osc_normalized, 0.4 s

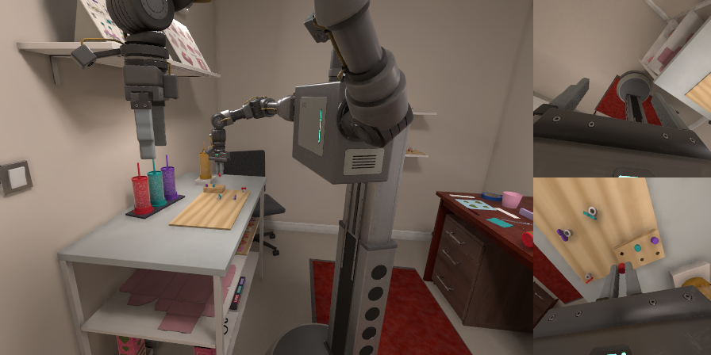R 395 -653 976, 0 0 -100, 85 -52 -1, 12. L 548 320 1300, 0 0 -100, 0 -100 0, 110. Base. Camera 461 806 1380, -21 -93 -28, -98 22 2

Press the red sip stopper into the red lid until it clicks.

[0.000, 0.000, 0.000, 0.000, 0.000, 0.000, 1.00, 0.000, 0.000, 0.000, 0.000, 0.000, 0.000, -1.00, 0.289, 0.000, 0.001]
